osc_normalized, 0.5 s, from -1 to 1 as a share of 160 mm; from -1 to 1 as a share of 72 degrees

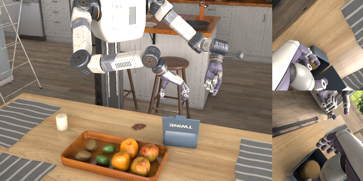R 601 -32 962, 0 0 -100, 37 93 0, 78, tips 15 0 124, 21 93 125, 4 94 125, -13 93 121, -27 95 107. L 680 136 990, 59 -76 -25, 15 -20 97, 19, tips 15 -23 124, 15 -70 125, 7 -44 74, -10 -40 66, -21 -40 59. Base. Camera 1565 -804 1535, -78 47 -40, 52 86 0

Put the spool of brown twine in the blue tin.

done
